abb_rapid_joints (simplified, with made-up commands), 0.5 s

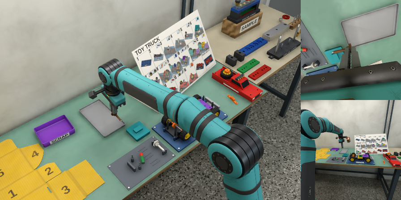R joints -15 16 83 -1 74 95, 821 202 126, 10 1 -99, 98 17 10, 5. Camera -89 504 1098, 64 -33 -70, -47 -88 -1
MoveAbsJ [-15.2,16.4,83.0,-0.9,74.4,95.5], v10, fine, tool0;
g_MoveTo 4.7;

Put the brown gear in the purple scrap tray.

MoveAbsJ [-22.2,25.2,71.7,-2.5,73.9,103.9], v300, fine, tool0;
g_MoveTo 0.0;
